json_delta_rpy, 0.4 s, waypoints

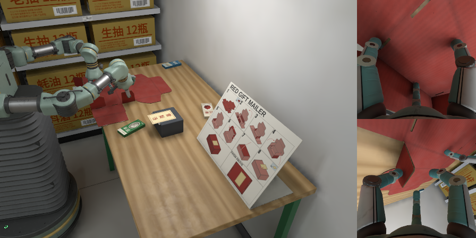R 656 71 81, 11 62 -77, -18 78 60, 63, tips 0 -41 147, 34 19 147, -33 19 147. L 485 192 14, 1 0 -100, 100 8 1, 142, tips 0 83 146, 75 -40 145, -71 -42 146. Base. Camera 680 -1291 828, 15 80 -58, 98 -18 0

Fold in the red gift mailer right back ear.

{"right": {"position": {"x": -10.4, "y": 49.2, "z": -25.9}, "rotation": {"roll": -1.1, "pitch": 0.3, "yaw": -0.8}, "grip": 0.32, "thumb": {"thumb_x": 0.0, "thumb_y": 9.4, "thumb_z": -1.1}, "index": {"index_x": -8.9, "index_y": -4.9, "index_z": -2.1}, "middle": {"middle_x": 8.7, "middle_y": -4.9, "middle_z": -2.1}}, "left": {"position": {"x": 0.6, "y": 1.3, "z": -14.1}, "rotation": {"roll": 0.2, "pitch": 0.2, "yaw": -0.1}, "grip": 0.96, "thumb": {"thumb_x": 0.0, "thumb_y": -3.4, "thumb_z": 1.5}, "index": {"index_x": -19.2, "index_y": 7.8, "index_z": 7.0}, "middle": {"middle_x": 8.2, "middle_y": 6.0, "middle_z": 4.1}}, "base": {"forward": -0.1, "left": 0.0, "turn_left": 0.0}}
